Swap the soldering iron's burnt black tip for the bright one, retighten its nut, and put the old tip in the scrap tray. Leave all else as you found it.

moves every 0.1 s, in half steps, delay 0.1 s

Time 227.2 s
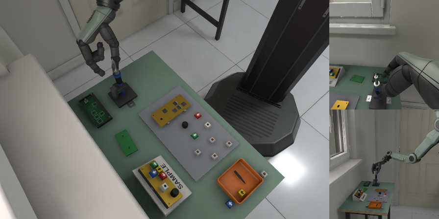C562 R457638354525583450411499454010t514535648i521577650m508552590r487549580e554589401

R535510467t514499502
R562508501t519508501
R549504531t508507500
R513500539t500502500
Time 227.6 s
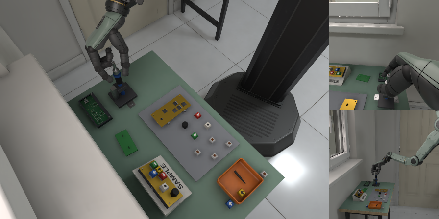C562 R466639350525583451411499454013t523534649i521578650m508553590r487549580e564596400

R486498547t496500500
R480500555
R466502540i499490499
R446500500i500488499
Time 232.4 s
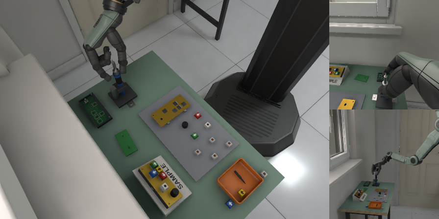C562 R463639350525583451411500454014t518532649i521578650m508552590r487549580e560594399

R489498545t498501500
R481502554
R470504548t496499500
R451502508i500489498
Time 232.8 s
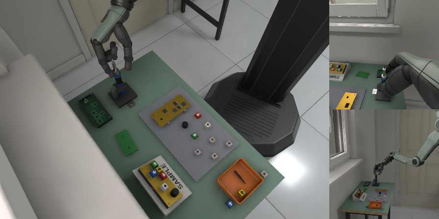C562 R464639357525583450411498454016t521535649i521587652m508552590r487549580e561595402

R439496471
R476498455i500499500
R526502451i500501500
R533504450t501501500
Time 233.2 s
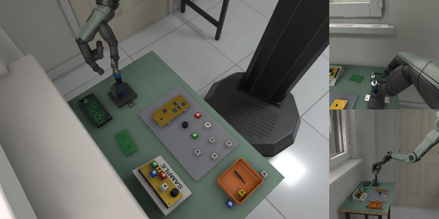C562 R455639355525583450411499454012t519533649i521577650m508552590r487549580e551587402

R519510443
R539516466t514499502
R572520497
R557512516t522504501
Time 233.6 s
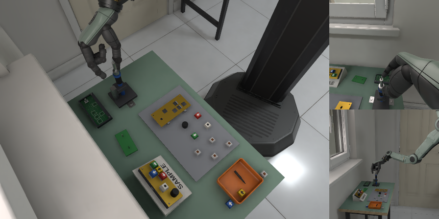C562 R460638351525584451411499454015t505532647i521578650m508552590r487549580e557591399

R508500533t504502500
R478498527t498501500
R468502512t495500500
R471500504i499497499
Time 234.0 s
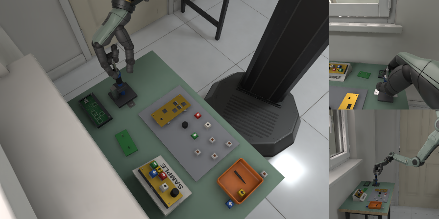C562 R464639354525583450411499454013t522535649i521580651m508552590r487549580e560594401

R486500499
R496496496
R502498496
R502500496
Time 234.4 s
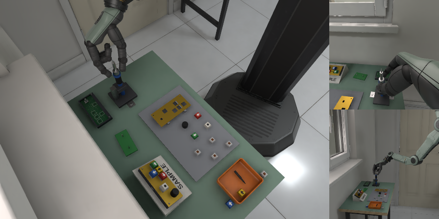C562 R461639354525583450411499454011t520535649i521578650m508552590r487549580e558592401

hold
Rt500501500
Rt499504500i500497500
R501500499t500505500i501496500
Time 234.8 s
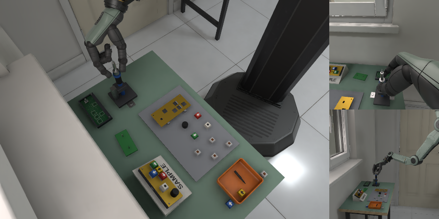C562 R461639354525583450411499454011t520535649i521578650m508552590r487549580e558592401

Rt500505500
Rt500500499i500496500
Rt500500499i500496500
Ri500496500
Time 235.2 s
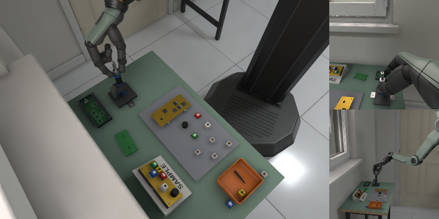C562 R461639354525583450411499454006t519538649i521574650m508552590r487549580e558592401

Ri500499500
Rt502517496i503485495m500500498r500500498
Rt503531488i505472487m500499496r500500496
Rt505539483i507464481
Rm500500496r500500496
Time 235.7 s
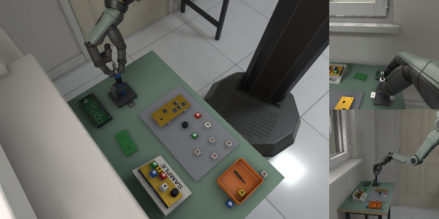C562 R461640354525583450411499454002t519540648i524569650m508552587r487549577e558593401

Rm500500496r500500497
Rm500500496r500500497
Rm500500496r500501497
Rm500500496r500501497
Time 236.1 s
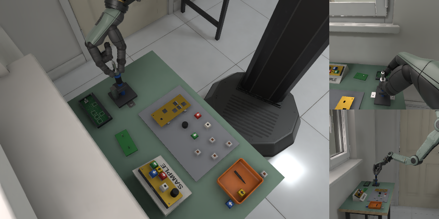C562 R461639353525583450411499454001t518540648i522569649m508552582r487549573e558592401

hold
Rt507537483m500500497r500501497
hold
R500500503500512500500m500501498r500501497
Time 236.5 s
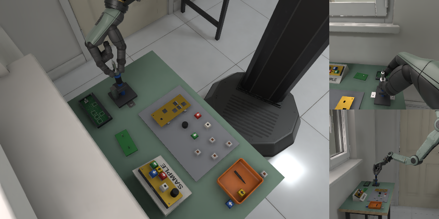C562 R461639353525583450411499454001t518541648i522569649m508552578r487550570e558592401

R501500501500528500500
R503500503499536501500
R503500503500538503500t509537483m500501499r500501499
R503500503501540501500
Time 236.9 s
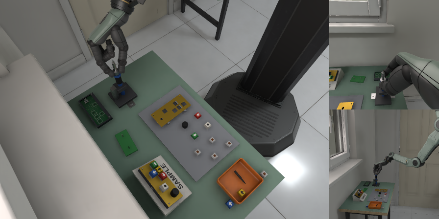C562 R462639353517583446405499469001t517541648i523569649m508553577r487551568e566597400

R503500503500540500500
R500500506499528501500
hold
hold
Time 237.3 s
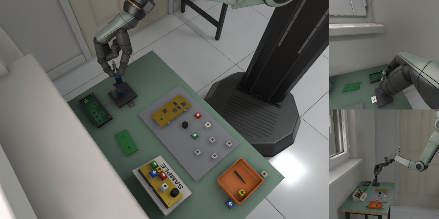C562 R462640353502583444400499495000t519542647i523569649m508554576r486552567e576603398

R498500510500512500500t508534484
R501498513501522501500
R502500511501522501500
R501500510500520500500
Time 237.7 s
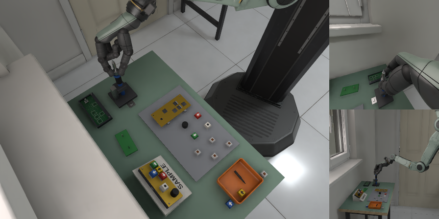C562 R462640353496583444400499504000t520542647i523569649m508554576r486552567e580605397

R502500511500520500500
R502500511500520500500
hold
R499500511503506500500
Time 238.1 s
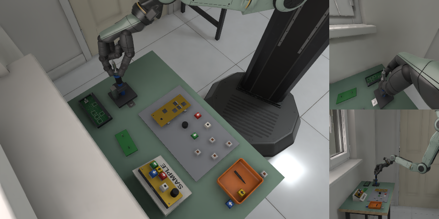C562 R462640353490582444401499517000t519542647i523569649m508554576r486552567e583606396

hold
hold
R501500513500512500500
R503500513500522500500
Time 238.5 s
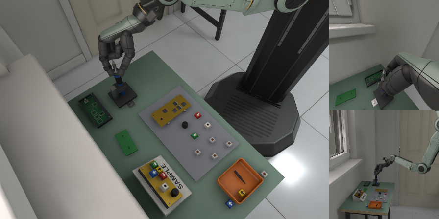C562 R462640353489583445402499518000t519542647i523569649m508554576r486552567e583606396

R503500513500522500500t510534484
R502500511500522500500
R504500510500522500500
R504500510501520501500
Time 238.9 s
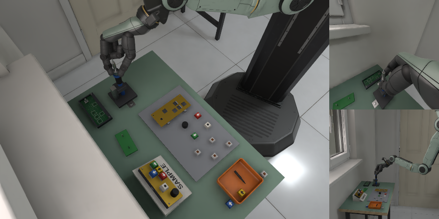C562 R462639353481583447405499532001t518542647i523570650m508554576r486552567e586607395

hold
hold
R501500507501502499500
hold
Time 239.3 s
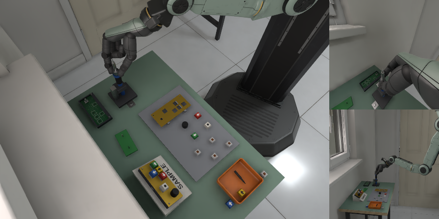C562 R462640353477583449408498539002t520541647i523569650m508554576r486552567e588607395

hold
R501500504500512500500
R501500501500522500500
R503500500500522500500
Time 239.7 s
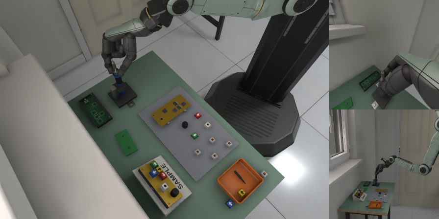C562 R462640353475583450409499542002t519541647i523569649m508554576r486552567e588607394

R501500501500520500500
R503502503500520500500t512535484i506465482
R503500503500520500500
hold
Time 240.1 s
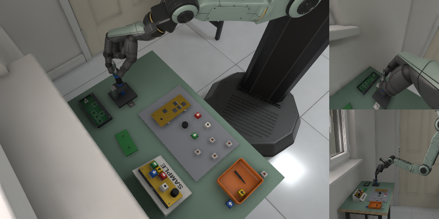C562 R463639353467582454418499557001t518542647i523570650m508554576r486552567e589607392

R501500504501506499500
Rt504532485
Rt500531486i507468483
R504496502499500501500t492523489i506468483
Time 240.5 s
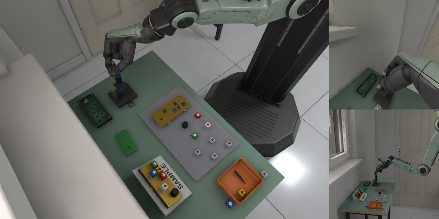C562 R461640352465583456420499560000t533554643i522565648m508554576r486552567e588607391

hold
R507496507
Rt493523489i506468483
hold
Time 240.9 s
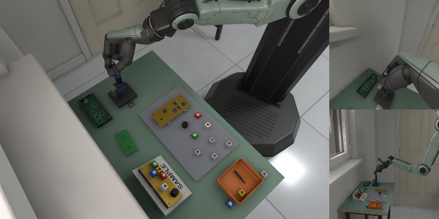C562 R461639352465582455420498560000t532555643i523563648m508554576r486552567e588607391

R501498501500500500500i506468482
Rt494524488
Rt494523487
Rt494522487i506469482
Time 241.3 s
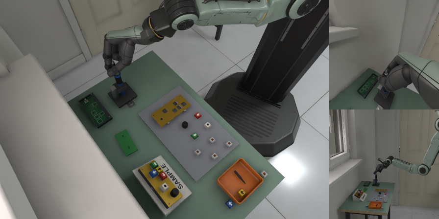C562 R461639351464582456420498560000t532556644i523563648m508554576r486552567e588607391

R504498504t494521487i506470483
Ri506471483
R501498501500500500500t495520487i505471483
Rt495519488i505472484
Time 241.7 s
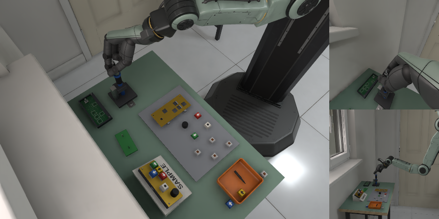C562 R461639351465582456420498560000t532556643i523562648m508554576r486552567e588607391

Rt495519488i505473485
Rt495518488i504474485
Ri503475485
Rt497503496i500492496m500500502r500499504
Rt494486503i496512505m500499508r500497507
Rt493481504i495518506m500499510r500497509
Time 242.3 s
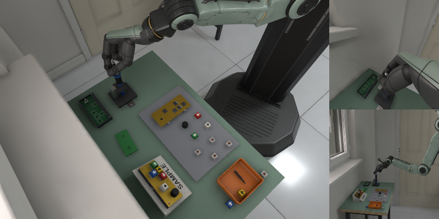C562 R461639351464582455420497560000t532553641i523562647m508553577r487551569e588607391

Rt493477504i496521504r500498508
Rt494484503m500500506
Rt495493502m500500503r500500503
Rt497499502m500500502r500500502
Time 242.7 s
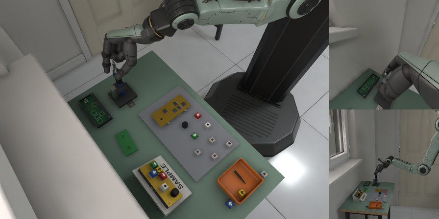C562 R461639352464582456420498560017t525532645i520581653m508553587r487548578e588607391

Rt498501502i499501500m499500501
R503502503t499502501
R509502510500500497500t499502501
R509504513500494497500t499502501
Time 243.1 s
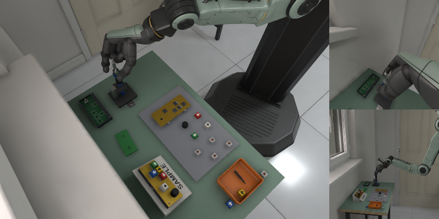C562 R461639352465582456420498560019t521530647i519584653m508552589r487548580e588607391

R504502510500480497500
R498500504500470500500
R494498502500466500500t499501500
R496500501500466500500
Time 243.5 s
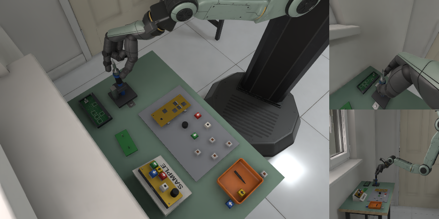C562 R462640354472583452413499549017t520532648i519584653m508553589r487548580e589607393

R496498501500466500500
R497500503500466500500
R497500503500466500500
R496498501500466500500
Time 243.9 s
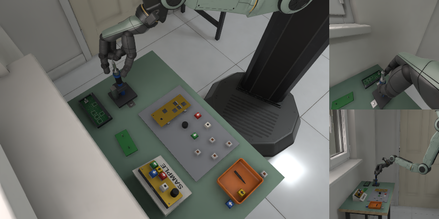C562 R462640354486583446403499524017t520533648i519584653m508553589r487548580e585606396

R496500501499466499500t500501500
R494498502497466500500
R496500501500466500500
R497498500500472500500
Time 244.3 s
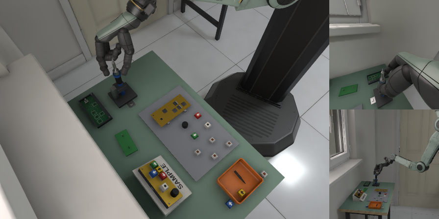C562 R462640354502583444400499495016t520533648i519584653m508553589r487548580e575602399

hold
hold
R500500500500500500500
hold
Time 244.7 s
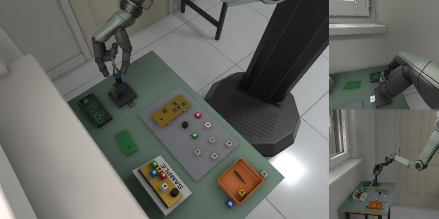C562 R462639354507583444401499486016t520533648i519584653m508553589r487548580e573601399

hold
hold
hold
R501498501
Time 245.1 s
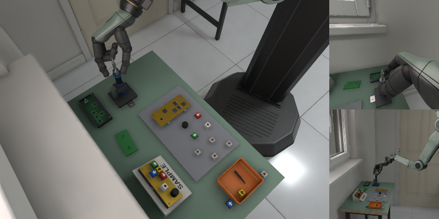C562 R461640354507583444401499486016t520533648i519584653m508553589r487548580e572601399

hold
hold
hold
R501500501t500501500i500490500
Rt500503501i501488500
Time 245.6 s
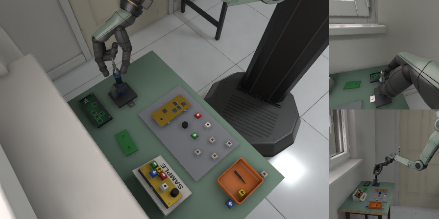C562 R462639354507583444401499486016t520533648i519584653m508552589r487548580e573601399

Rt500503500i501488499
Rt500504500i501490498
Rt500505500i501492499
hold
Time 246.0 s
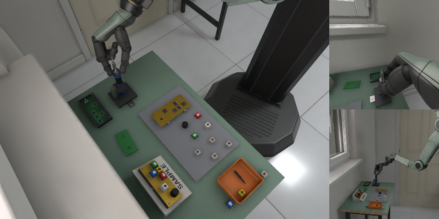C562 R461639354507583444401499486006t520537649i521572652m507552589r487548580e573601399

Rt500506498i501487497
R503500500t502520493i505472490m501500497r500501497
Rt504533486i508459480m501500496r500500496
R503500500500502500500t505537484i509455476
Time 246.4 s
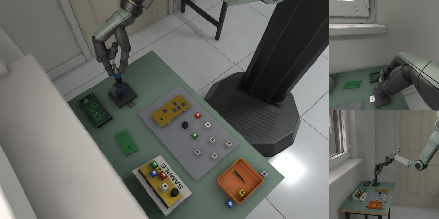C562 R461639354507583444401499486003t519539648i523570652m508553588r487549578e573601399

R506498500500516500500t505538483i507455476m500500496r500500497
R508500501500530500500t507537483m500500496r500500497
R507500499500536500500m500500496r500500497
R507500496500538500500i509454476m500500496r500501497
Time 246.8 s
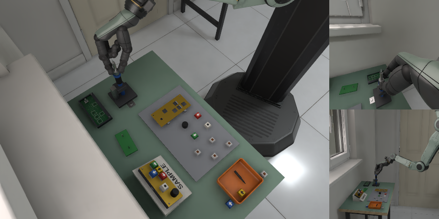C562 R462639355498583444400499501000t516542647i522568652m508553583r487549574e577603398

R507500493500540500500t510534485m500500496r500501497
R508500491500536500500
R506500492500522500500t513532486m500501497r500501497
R503502492
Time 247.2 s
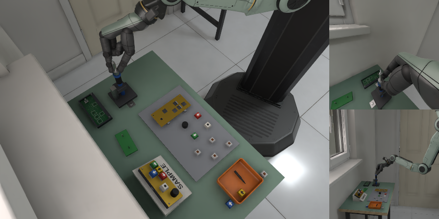C562 R462639355483583447404499529000t513545646i522567652m508553578r487550570e585606396

R502502493
Rt515531486m500501499r500501498
R503502492499502501500
R502502487499510501500
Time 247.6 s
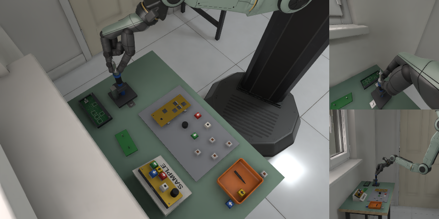C562 R462639355483583447404499530000t513545646i522567652m508554576r486551567e586607396

R501502486500518500500t516531486i509456477
R502502485500520500500
R502502485500518500500t518531486
R501504486500518500500
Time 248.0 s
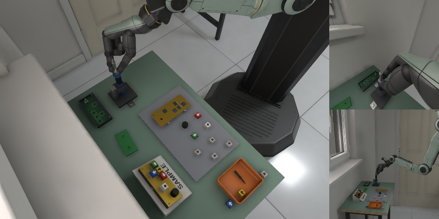C562 R462639355476583450409499542000t512546646i522567651m508554576r486551567e588607394

R500502484499518501500
Rt509531486
R497500476500502503500
hold
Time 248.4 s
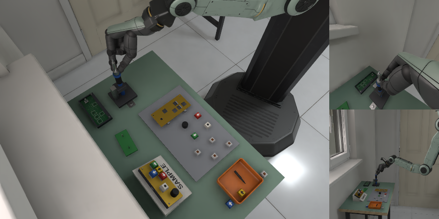C562 R462639356472583453413499550000t515545646i522563651m508554576r486551567e589607394

hold
R499502496500500500500
hold
hold
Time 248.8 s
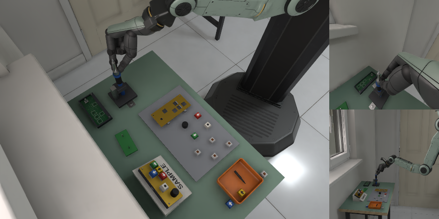C562 R463639357472584453414499550000t516544646i523561650m508554576r486551567e589607394

hold
R500500497500500500500
Rt508533485i508463479
Rt508530486i508464478
